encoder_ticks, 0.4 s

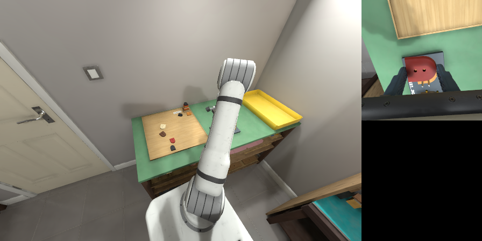R joints 44 38 101 0 41 -126, 452 -383 932, 0 0 -100, 99 -15 0, 55. Torso joints 544. Base. Head -25 45. Camera -3 116 1578, 64 -30 -71, -42 -91 0
2552,2478,3194,2049,2520,619,55,544,0,0,2048,1765,2560

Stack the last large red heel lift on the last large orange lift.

2578,2503,3153,2049,2537,548,47,544,0,0,2048,1764,2560
